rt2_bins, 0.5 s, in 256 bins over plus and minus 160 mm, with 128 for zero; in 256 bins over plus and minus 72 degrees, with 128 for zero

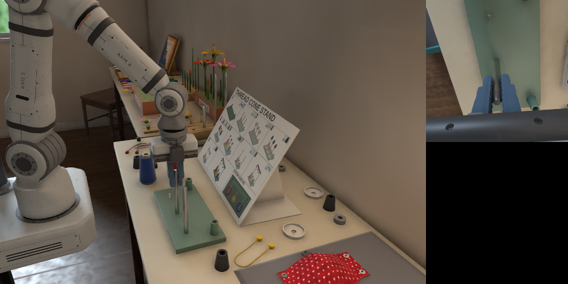R 381 -175 120, 0 0 -100, 99 -12 0, 11. Base. Camera 159 -901 576, 38 83 -41, 91 -41 1

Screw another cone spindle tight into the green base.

0 128 128 128 129 127 30 255 128 128 128
